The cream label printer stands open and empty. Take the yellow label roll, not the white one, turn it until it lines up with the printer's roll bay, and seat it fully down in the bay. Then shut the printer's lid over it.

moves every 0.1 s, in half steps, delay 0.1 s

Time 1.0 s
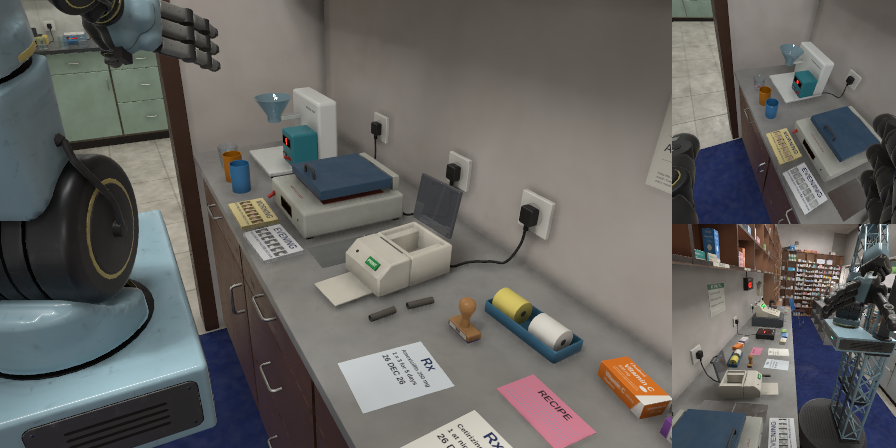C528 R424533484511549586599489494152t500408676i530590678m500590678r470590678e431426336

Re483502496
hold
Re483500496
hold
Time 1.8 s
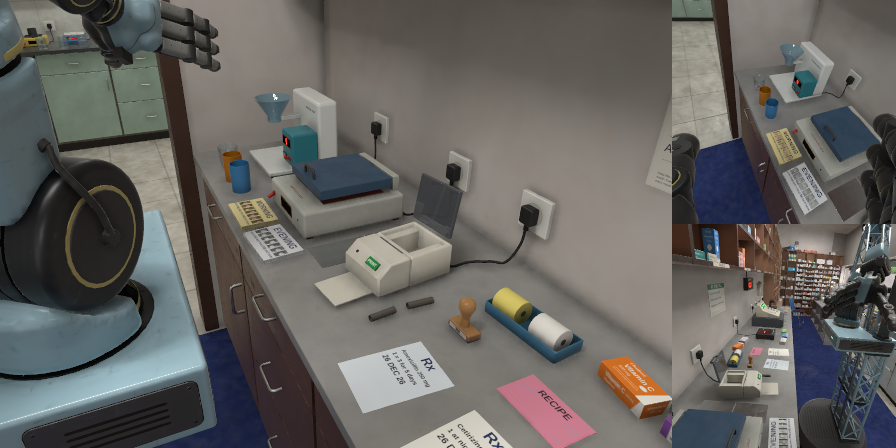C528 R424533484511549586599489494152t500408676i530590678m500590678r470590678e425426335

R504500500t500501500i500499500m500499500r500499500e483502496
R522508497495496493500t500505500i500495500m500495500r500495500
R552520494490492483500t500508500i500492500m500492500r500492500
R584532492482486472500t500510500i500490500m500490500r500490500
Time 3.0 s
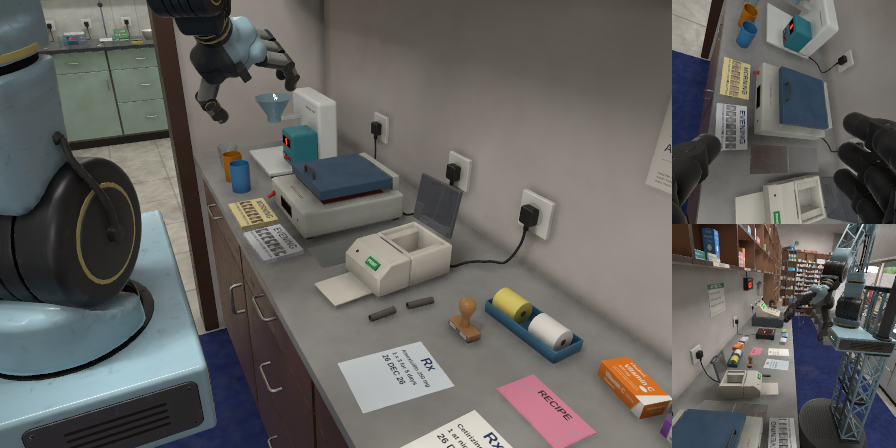C528 R467550480516568572580448531105t500430676i530559678m500559678r470559678e436425348

R542514495491492489500t500509500i500488500m500488500r500488500
R538512495493494489500t500509500i500488500m500488500r500488500
R540514497493494491500t500510500i500495500m500495500r500495500
R540514497493494491500t500511500i500495500m500495500r500495500
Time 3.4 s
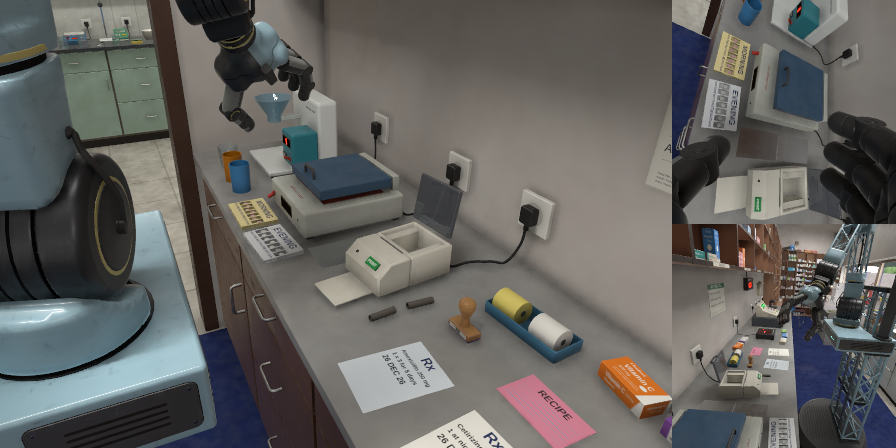C528 R475554480517570569574445538082t500440676i530546678m500546678r470546678e438425352

R538514497491492491500t500511500
R538512497491492491500t500511500
R534512500493492491500t500502500i500498500m500498500r500498500
R532510500493492493500t500505500i500496500m500496500r500496500
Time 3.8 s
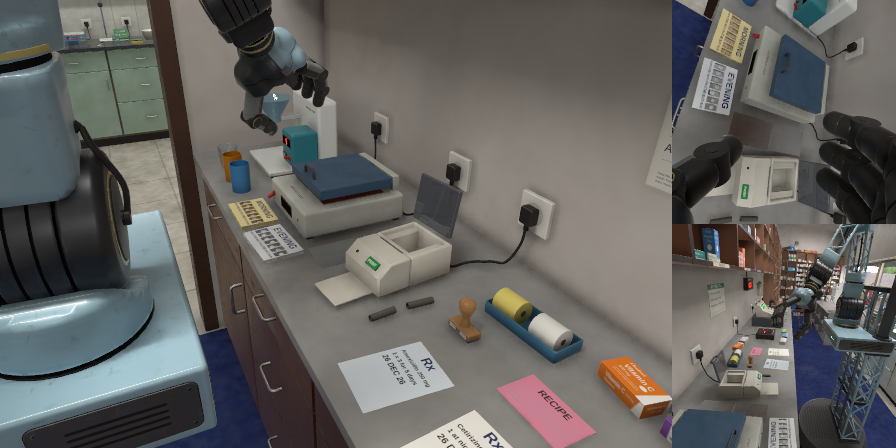C528 R482556479518573566568442545069t500451676i530544678m500544678r470544678e440425356

R532510496493492493500t500502500i500499500m500499500r500499500
R532510496491492493500t500503500
R530512496491492493500t500502500i500502500m500502500r500502500
R530512498493492493500
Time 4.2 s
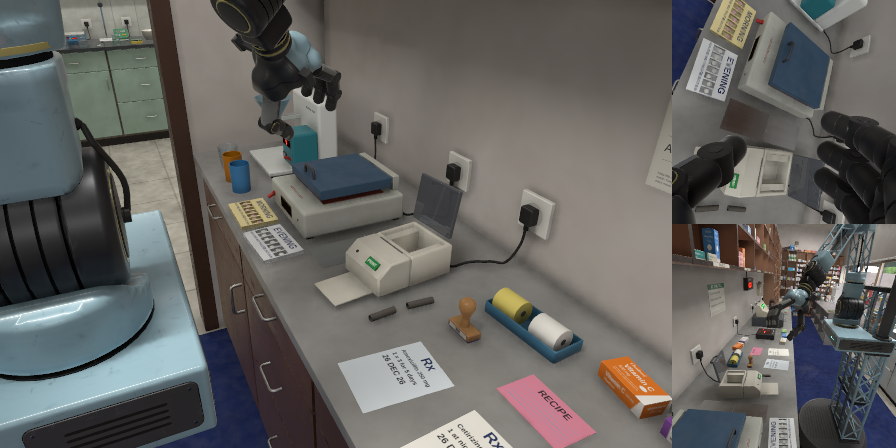C528 R488559479518575563562441552066t500453676i530542678m500542678r470542678e438426361

R530510498493492493500
R540514497491490489500
R566526494484484484500e493508561
R594540491479476478500e495516593
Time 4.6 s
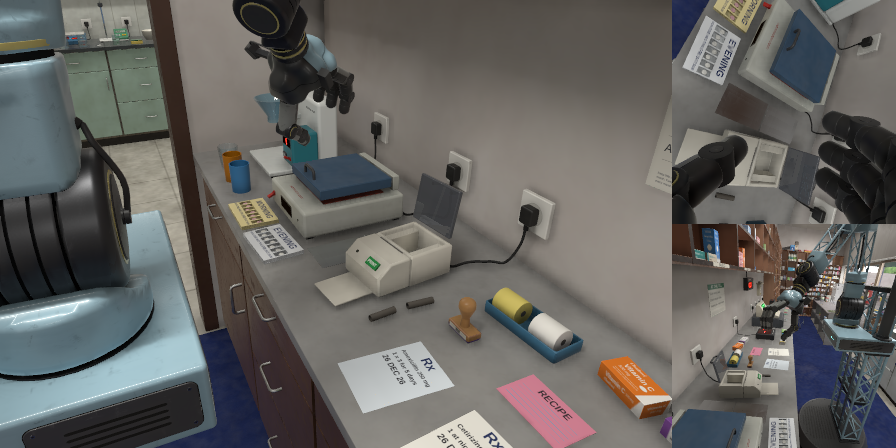C528 R496562478519578560554441560066t500454676i530543678m500543678r470543678e437427369

R613550488475470477500
R619554483473466475500
R614556478473466477500
R611558472473468477500
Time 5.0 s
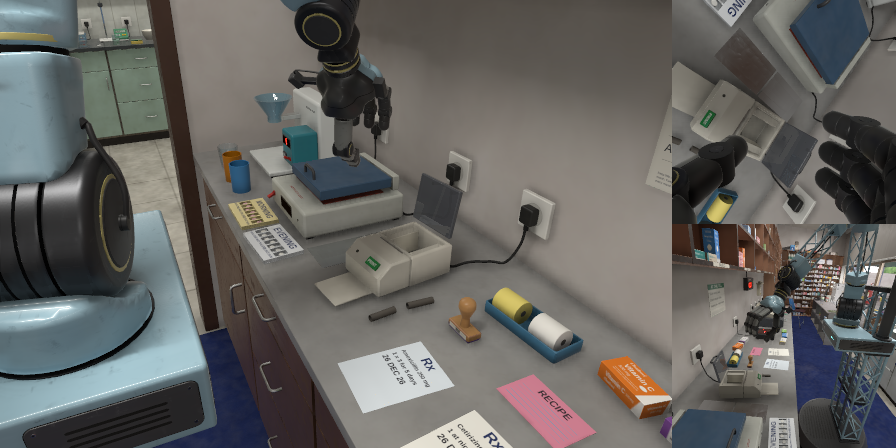C528 R519573475520585550528447580066t500454676i530543678m500543678r470543678e439432393

R609560468473470479500
R603562465475470481500
R598564460476470483500
R595566456478472483500
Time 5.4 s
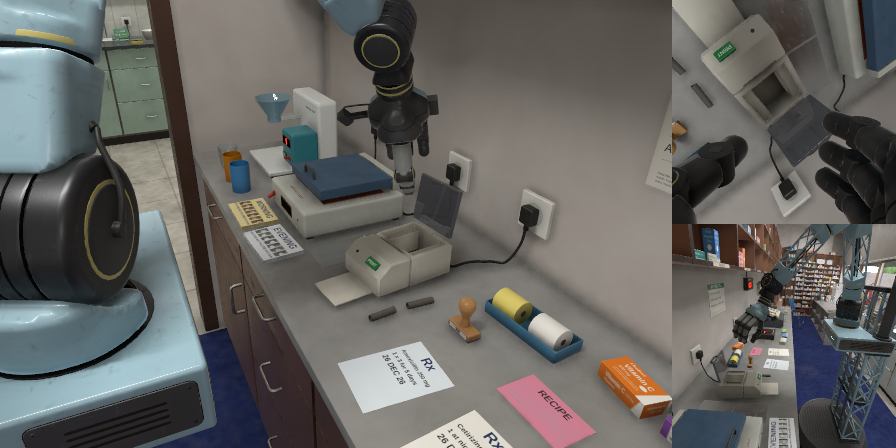C528 R537584469521589540506458591066t500454676i530543678m500543678r470543678e445439408

R591566455478474485500
R585566451478474485500
R584568447478474487500
R582568448478474489500
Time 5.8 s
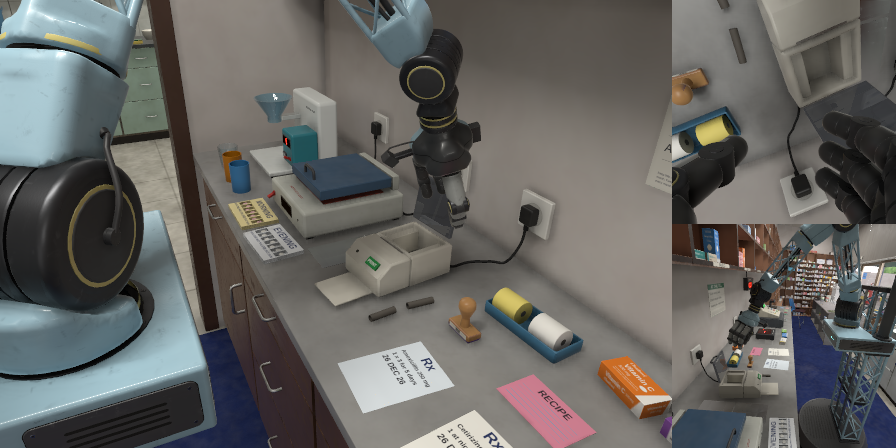C528 R557599458524593529482475595066t500454676i530543678m500543678r470543678e462452423

R584568447479474491500
R582568450479472491500
R577564452481474492500
R569556455483476492500
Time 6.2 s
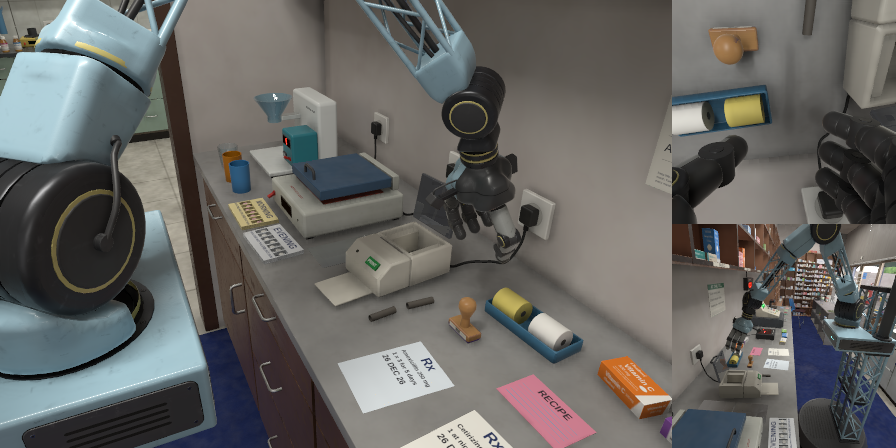C528 R574613448525595520463490592066t500454676i530543678m500543678r470543678e477464430

R554542465485482494500
R538530477490488497500
R519514490
R505506495498498498500
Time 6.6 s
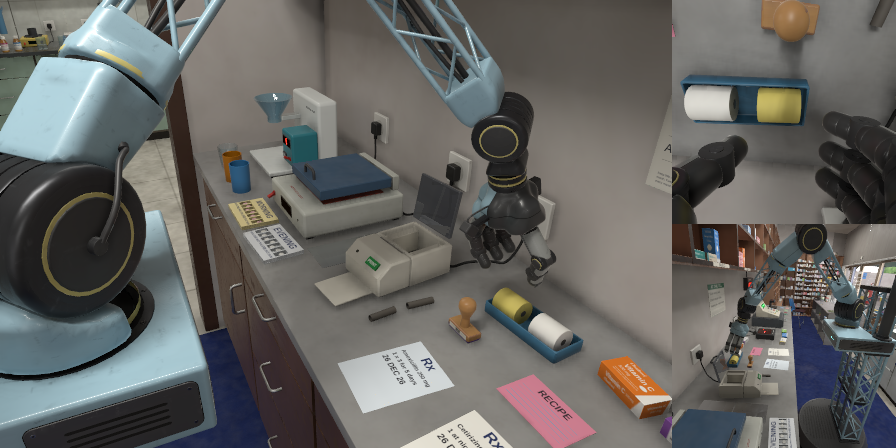C528 R582620442525596515454498589066t500454676i530543678m500543678r470543678e485471433

hold
hold
hold
R502522498498500502500
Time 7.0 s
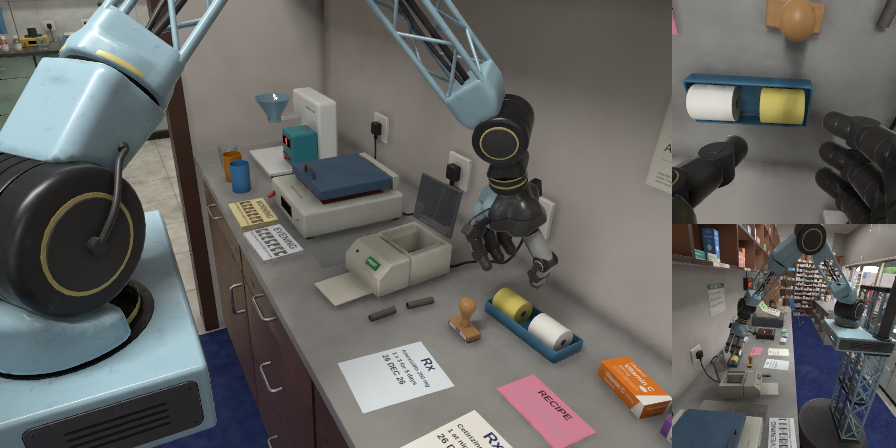C528 R582620442526595515454499589066t500454676i530543678m500543678r470543678e484471433

R501546496497500504500
R502566498495500505500
R504566500
R502554500498500502500
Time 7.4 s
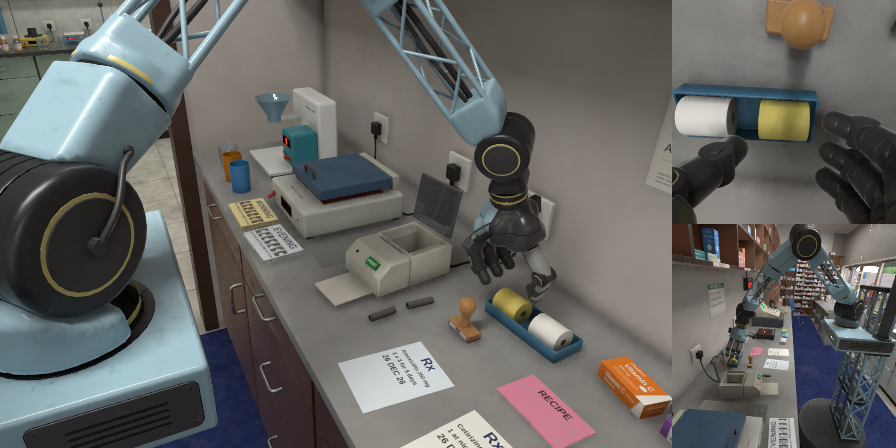C528 R583631442523596512454500589066t500454676i530543678m500543678r470543678e489479437

R504538500
R502520500
hold
R500500500
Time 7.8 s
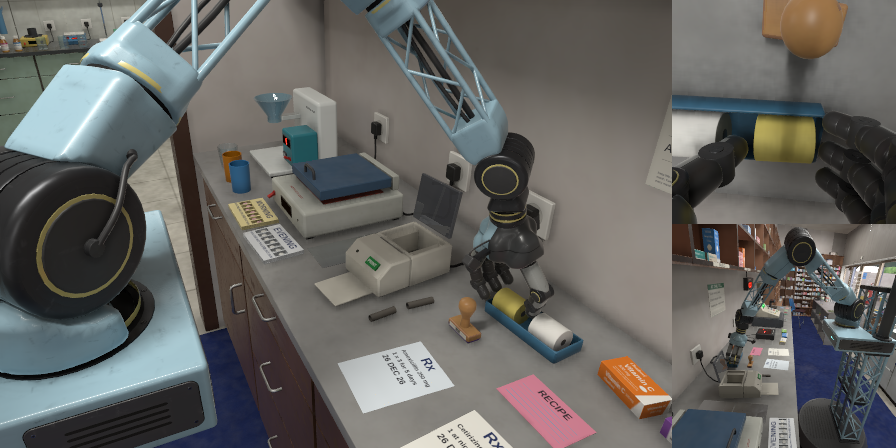C528 R583636442523597512454500589066t500454676i530543678m500543678r470543678e492482438

hold
hold
Rt500504500i500497500m500497500r500497500
Rt500507500i500493500m500493500r500493500
Rt500510500i500495500m500495500r500495500
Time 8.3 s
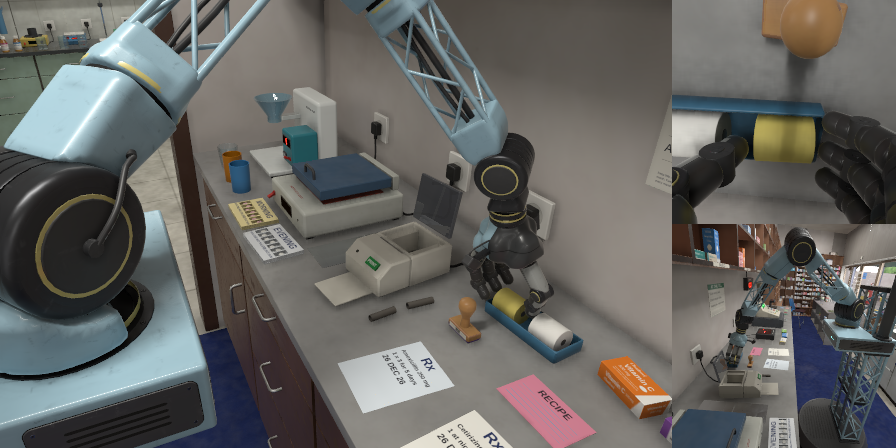C528 R583636442523597512454500589062t500456676i530541678m500541678r470541678e492482438

Rt500505500i500495500m500495500r500495500
Rt500505500i500501500m500495500r500495500
Rt500502499i500498500m500498500r500499500
Rt500508498i500496499m500496499r500497499
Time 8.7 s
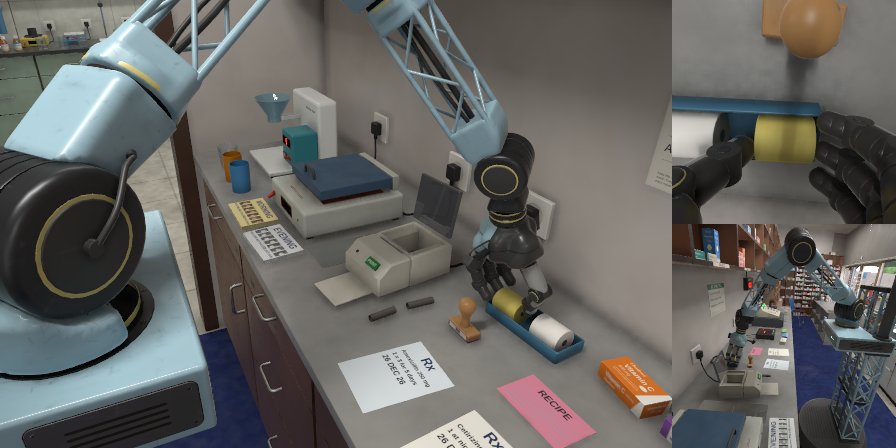C528 R583636442523597512454500589053t500461676i530539678m500538678r470536678e492482438

Rt500513497i500493499m500493499r500496499
R498490498t500513497r500495499
R493468495t500513497i500493499m500488498r500494499
R485442496m500485497r500495499
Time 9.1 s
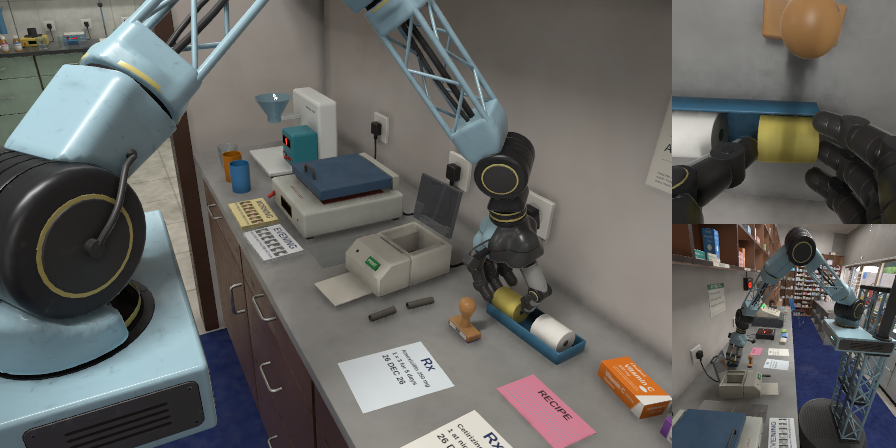C528 R583634442523597512454500589051t500466675i530533677m500540679r470531677e491480437

R476420499
R459420511500500502500t500509498m500488498r500499500
R439434528500498502500t500508499i500498500m500489498r500501501
R425452545500498504500t500507499m500490498
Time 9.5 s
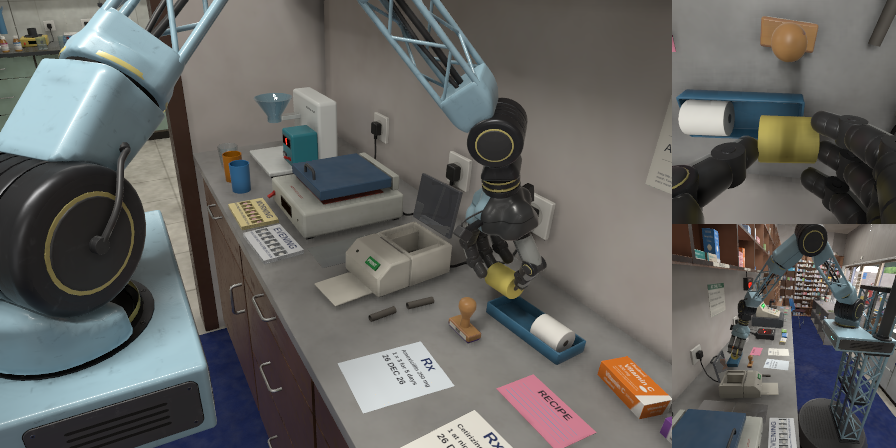C528 R575619444522597513453499588051t500466675i530533677m500540679r470529677e479470435

R419466558500498504500t500506499i500499500
R421476566499498506500t500505499r500501500
R426482572497498506500t500504499i500500501m500491498r500502500e428496523
R433488577495498507500t500503499
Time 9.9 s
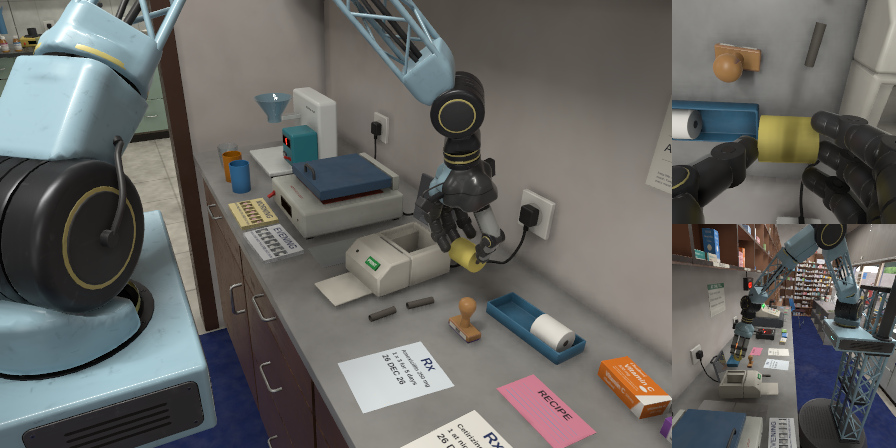C528 R559614456519597513452498588051t500465676i530533678m500540679r470530677e464466438

R438492582495498507500i500501500
R444496583495498507500
R448500585495500507500t500505499m500489498
R453504580495500507500t500507499i500499500r500499500
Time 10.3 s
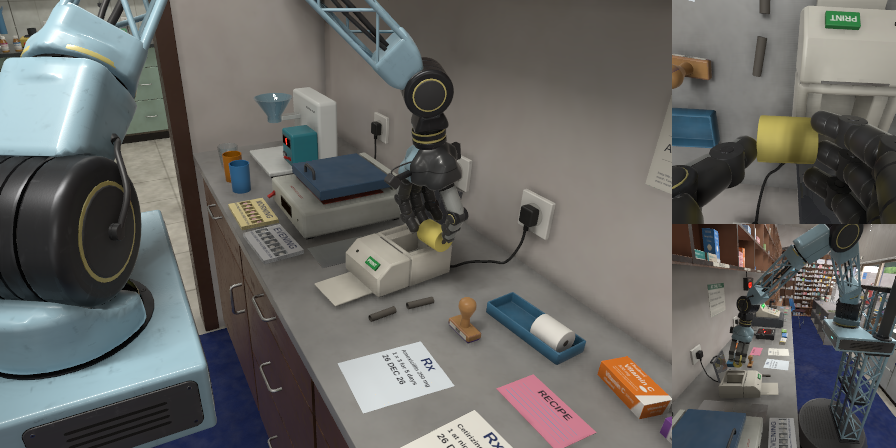C528 R547613473514599509452499588052t500464676i530533678m500539678r470531677e451471446

R461504575495500507500t500509499m500488498r500498500
R469504560497498504500t500509498i500498500
R479502543
R487500526498500502500t500507499i500499500m500491499
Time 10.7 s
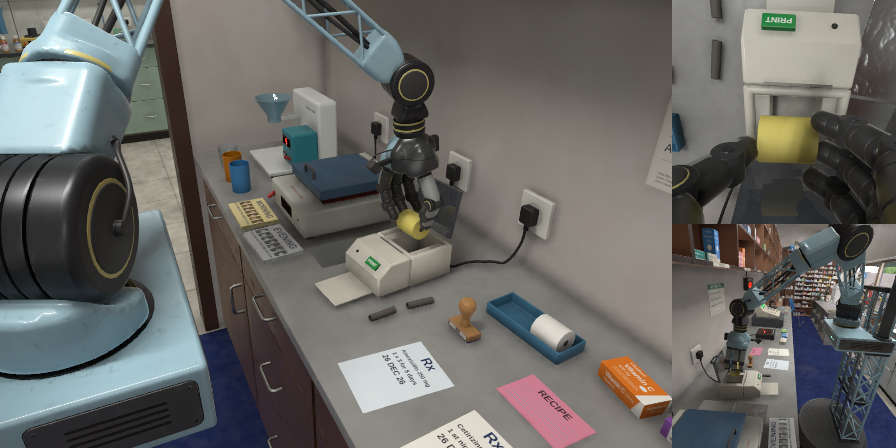C528 R541614485512599506451500587051t500465676i530532678m500539679r470530677e444477451

Rt500505499i500501500r500501500
Rt500504499m500492499r500502500
Rt500503499
Ri500501500r500502500
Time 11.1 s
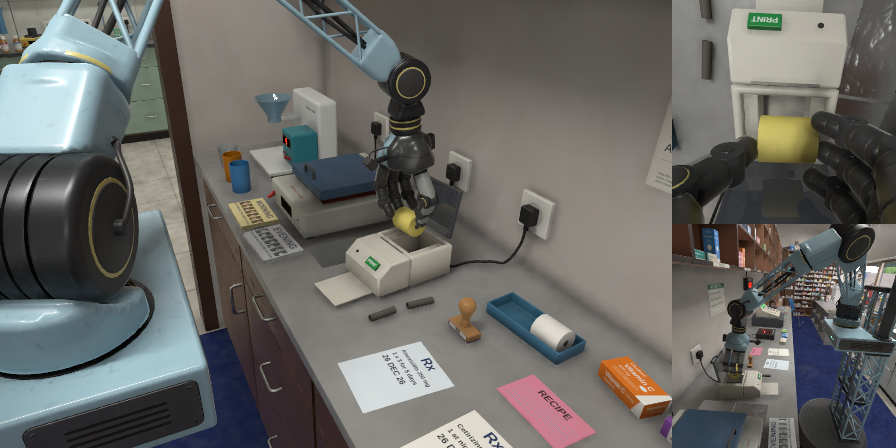C528 R540614486511599505451500587052t500464676i530533678m500539679r470531677e444478452

R502500500
R506506501499500506500t500505499i500499500m500490498
R510512501495500511500t500507499i500498500r500499500
R516522500492500515500m500489498r500498500e544530515
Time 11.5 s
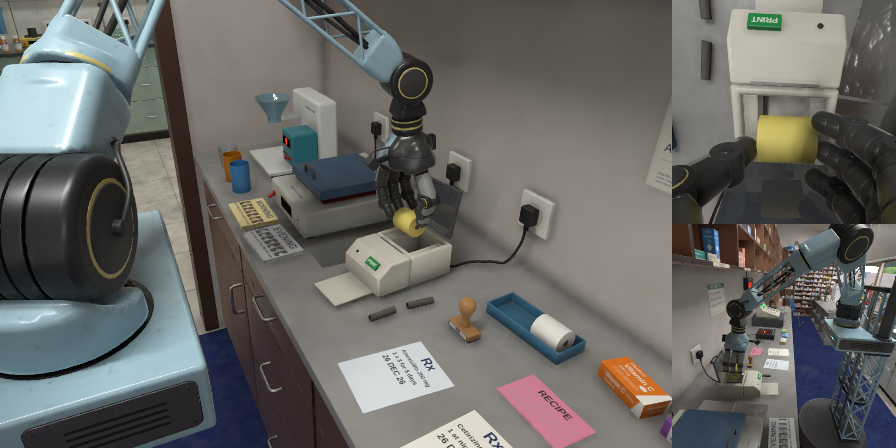C528 R541615487507600504451500587052t500464676i530533678m500539679r470532677e447480453

R514530500492502515500t500508499e546536516
R510538501495502511500t500507499m500491498e538534515
R506540499t500506499
R502536500t500504499i500501500m500492498r500501500
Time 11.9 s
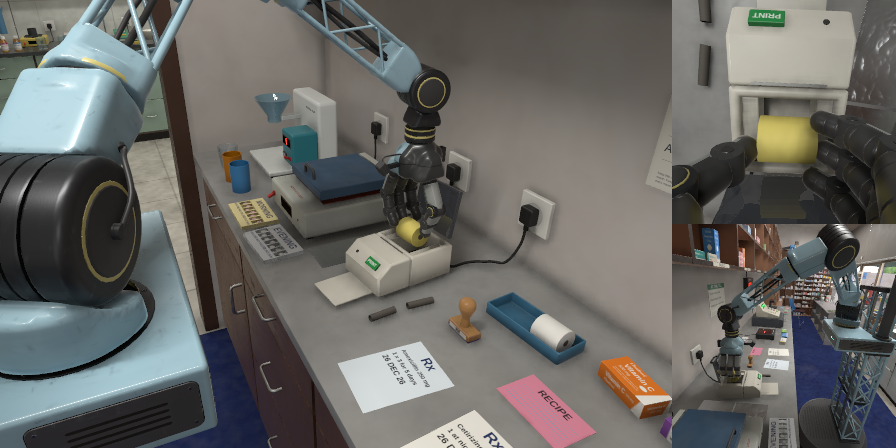C528 R543621487500600500452500588051t500464676i530532678m500539679r470530677e453485455

R500530500t500503499m500493499r500502500
R500524500
R500518498
Rt500505499m500491498
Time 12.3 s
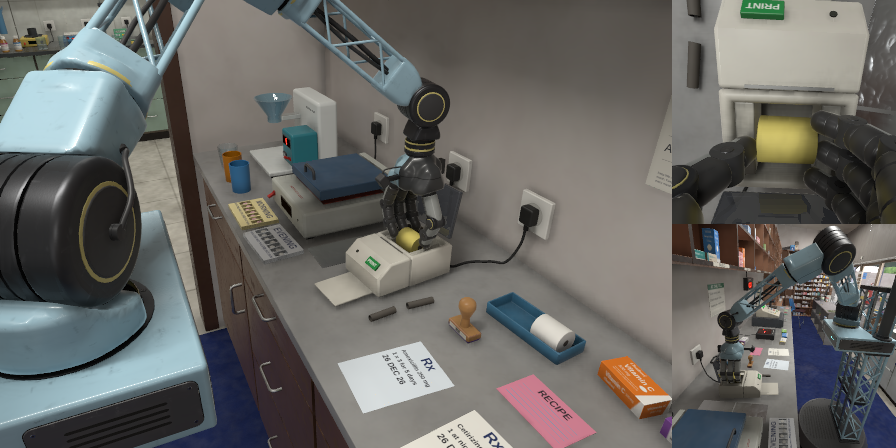C528 R543627487500600500452500588052t500463676i530532678m500539679r470532677e455489458

Rt500507499i500499500m500490498r500499500
Rr500498500
R500500500
Rm500492499r500499500
Rt500504499m500496499
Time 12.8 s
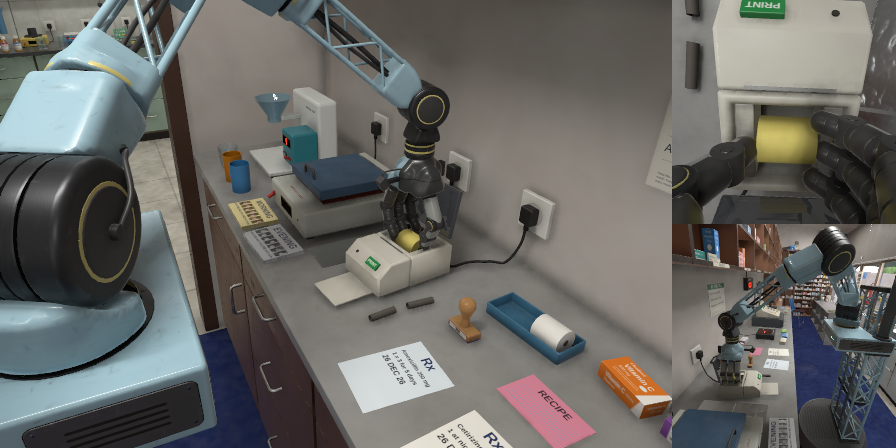C528 R543627487500600501452500588051t500464676i530532678m500538678r470530677e455489457

Rt500500499m500499500r500501500
Rt500499500i500501500m500501500r500502500
R500498500t500499500
R500488498500500498500t500499500i500502500m500501500r500502500
R498472496503500494500t500499500i500503500m500501500r500502500
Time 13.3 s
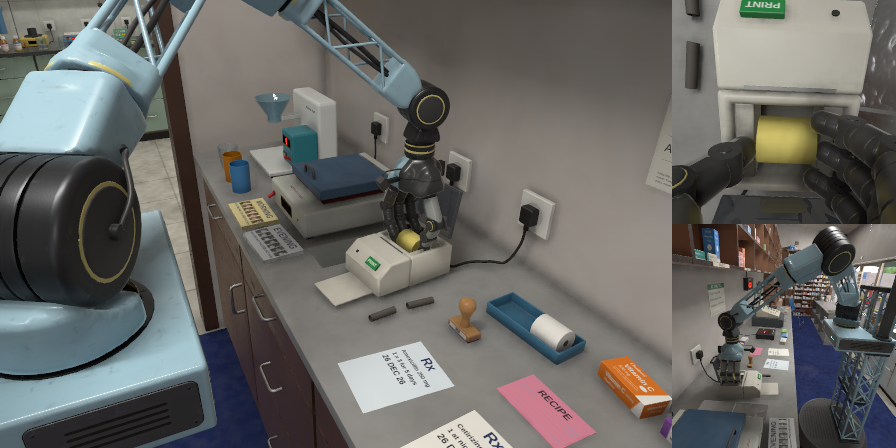C528 R543627487500600500452500588055t500462676i530533678m500540678r470532677e455489457

R496456497507500489500t500494500i500506500m500505500r500506500
R494450499508498487500t500492500i500510500m500508500r500510500
R496452500508498485500t500489500i500512500m500510500r500513501
R500456502510500483500t500489500i500513500m500511500r500513501
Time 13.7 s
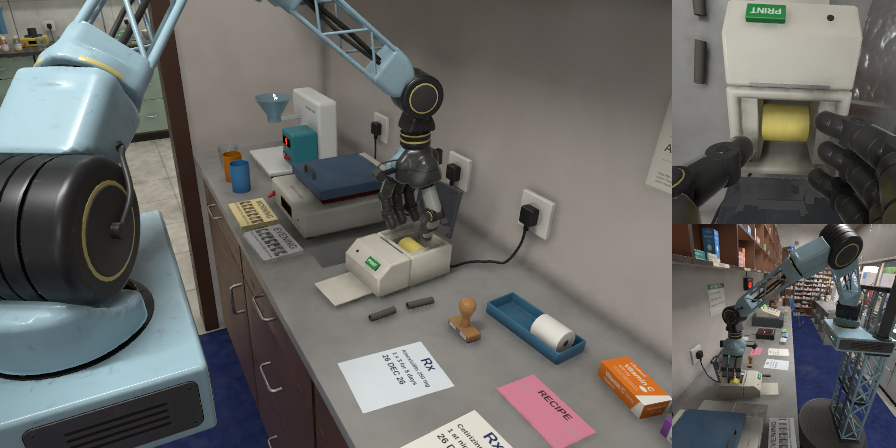C528 R542619487507600505451499587065t500457676i530540678m500545679r470539678e448480453

R504460503512500480500t500488499i500512500m500511499r500513500
R507462505513500478500t500488500i500512500m500512500r500512500
R509466507513498478500t500487500i500512500m500512500r500512500
R509468507511498478500t500487500i500512500m500512500r500512500
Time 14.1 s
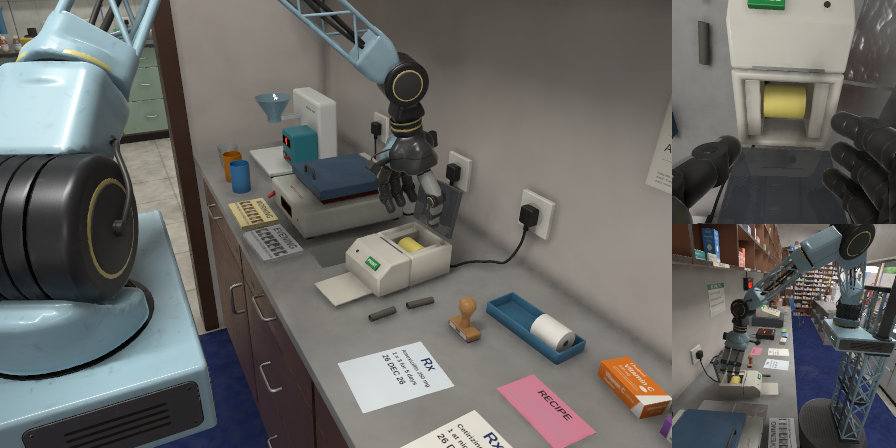C528 R544611488521597513451498587091t500444676i530554678m500559678r470554678e443472448

R507472507512498480500t500487500i500512500m500512500r500512500e487466473
R505480505508500485500t500487500i500512500m500512500r500512500e493472477
R504486501505500489500t500488500i500512500m500512500r500512500
R502494500t500488500i500512500m500511500r500512500
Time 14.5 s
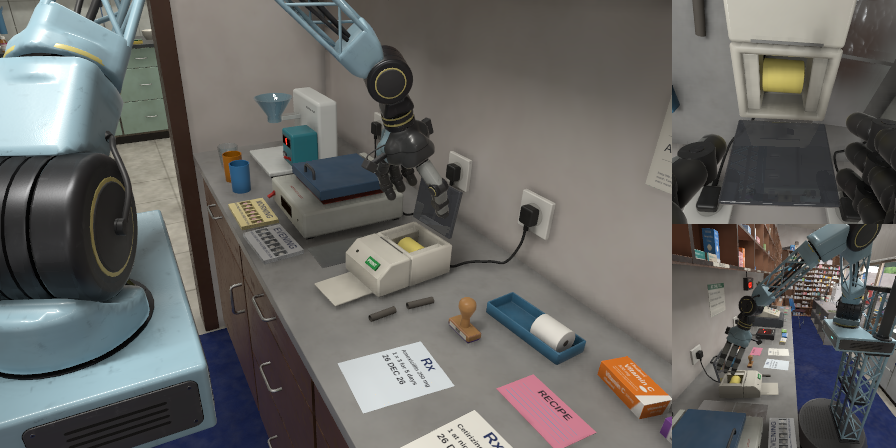C528 R545606489532593520450498587120t500430676i530569678m500573679r470569679e441467443

Rt500490500i500509500m500508500r500510500
Rt500492500
Rm500500499
Rt500498500m500498500
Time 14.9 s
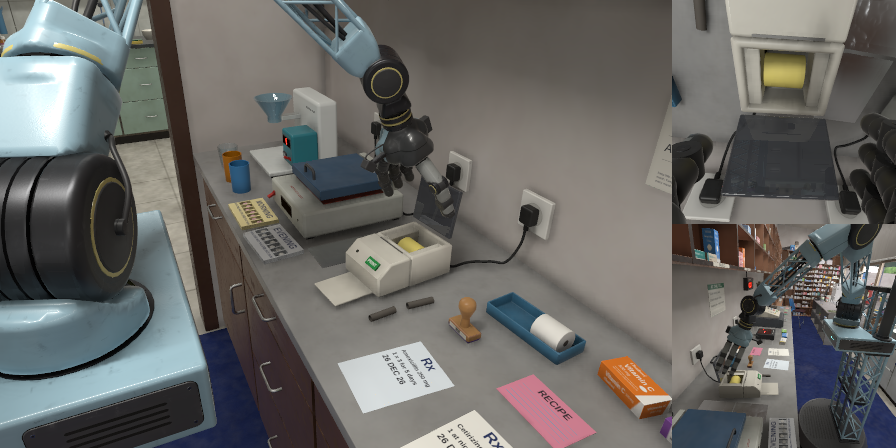C528 R545605489533592520450499587141t500419676i530579678m500583679r470580679e441467443

R509498505m500497500
R524496513
R537494522m500499500
R543494525
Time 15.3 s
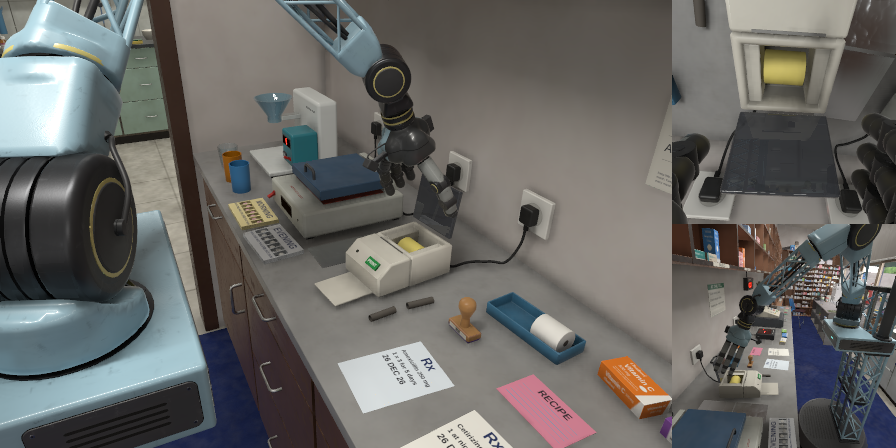C528 R548605491533592520450499587140t500417676i530580678m500580678r470581679e442469445

R541494521
R532494516
R519498510502500500500
hold
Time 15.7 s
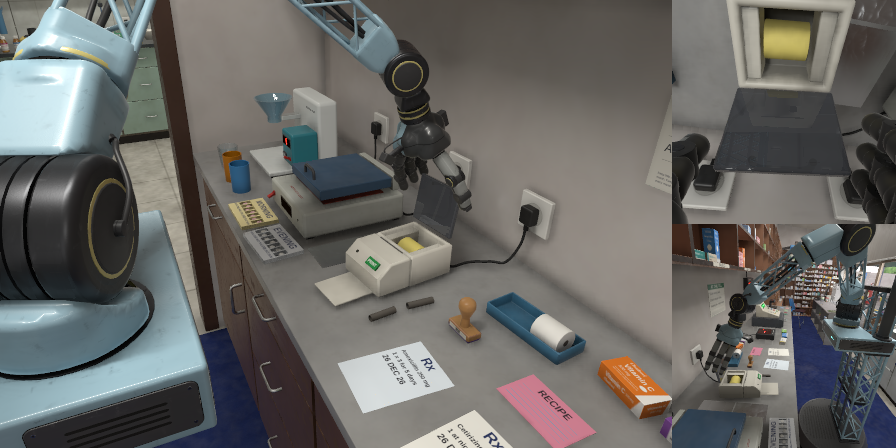C528 R555604495533592520450499587140t500417676i530580678m500580678r470581679e445473448

hold
hold
Rt500501500m500496501
Rt500506502m500491502
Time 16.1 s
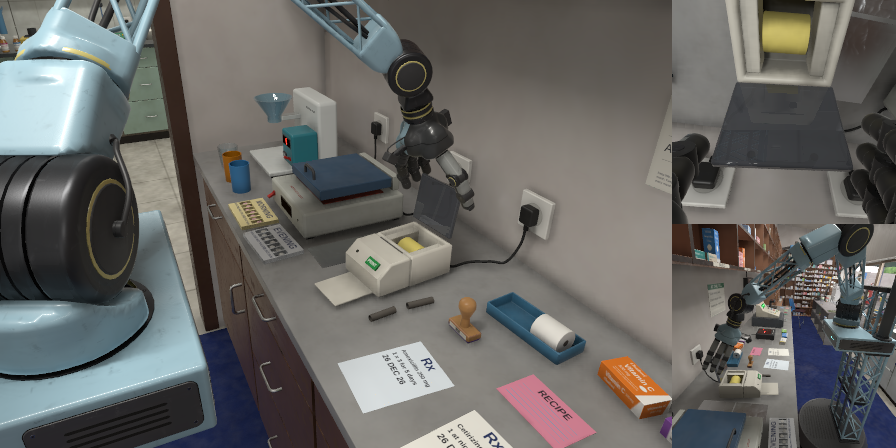C528 R556604495533592521450498587139t500417676i530580678m500580678r470581679e446473448

Rm500491502
Rt500506502m500491502
Rm500494501
Rm500495500
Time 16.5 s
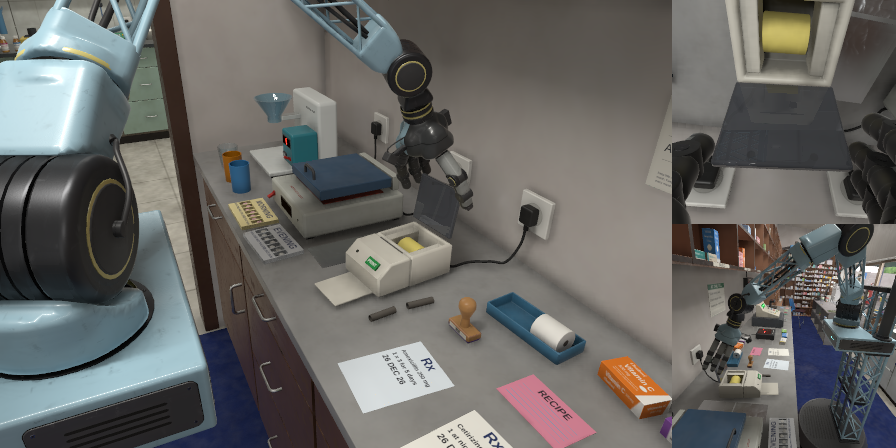C528 R556604495533592521450498587125t500423678i530580678m500571681r470581679e446472448

Rt500502500
Rm500496501
Rt500502500m500496501
hold
Rt500500499
hold
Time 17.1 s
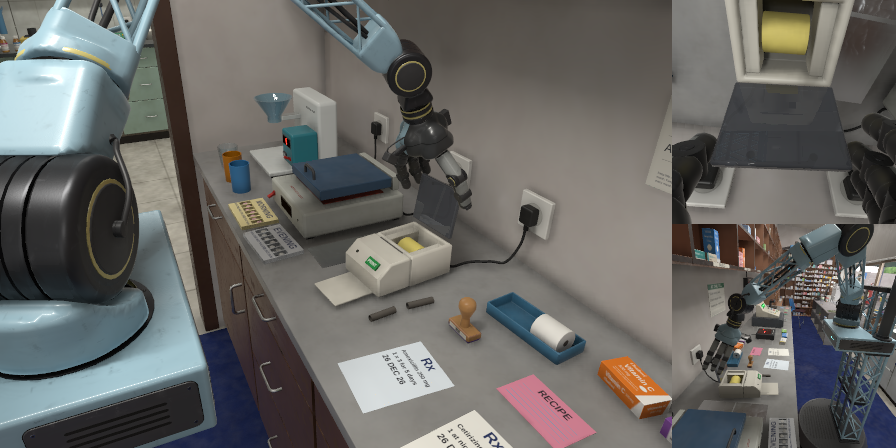C528 R556604495533592521450498587122t500424677i530580678m500570681r470581679e446472448

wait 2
R493498495
R487498492t500500499
R472498483498500502500
R461502477
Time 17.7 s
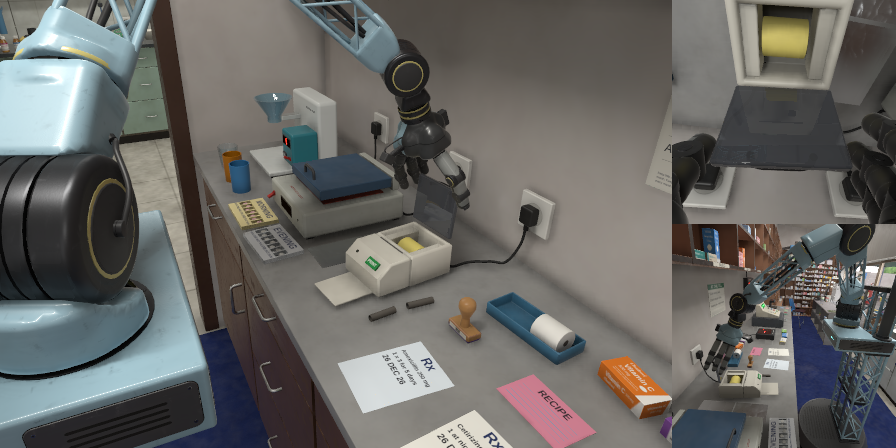C528 R553604494533592521450498587122t500424677i530580678m500569681r470581679e444471447

R450512470497500504500
R444522467497500506500
R445534466497500506500e489488489
R450544470497500504500e497492494
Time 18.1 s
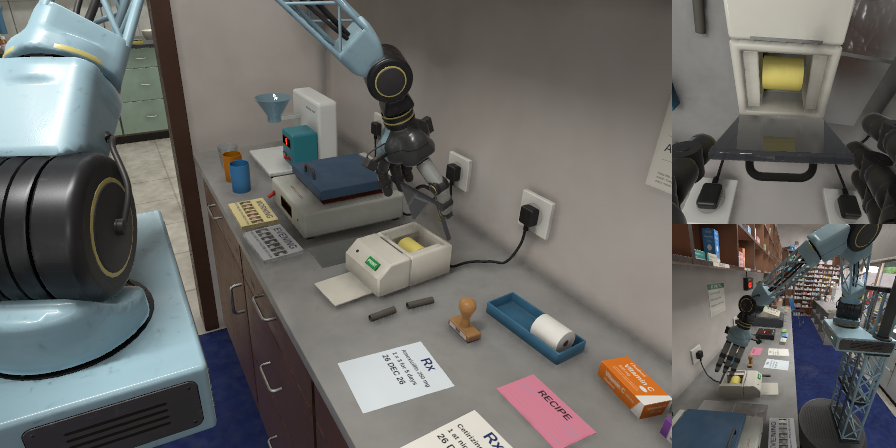C528 R543608488530594519450498587122t500424676i530580678m500569681r470581679e440467444

R459548475497500504500e504502501
R476534487e505506505
Re502506504
hold
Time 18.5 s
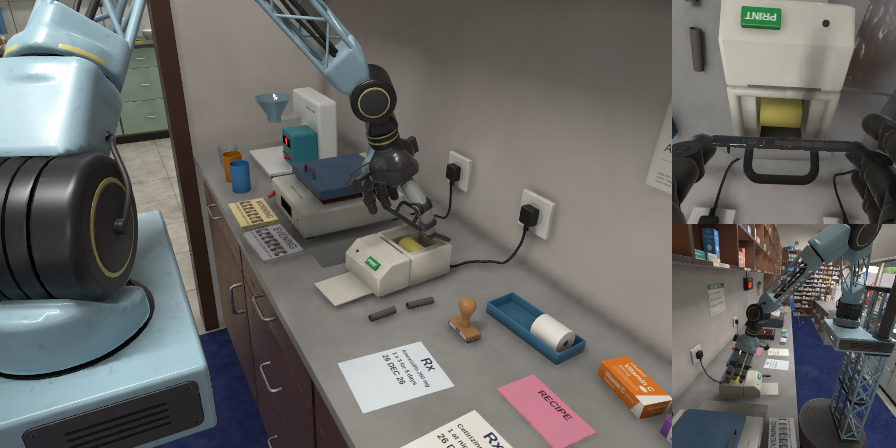C528 R537615485528594518450498587122t500424676i530580678m500569681r470581679e441468444

R500500498t500500499m500502499
Rt500509502m500496500
Rt500513503
R500498500t500513503
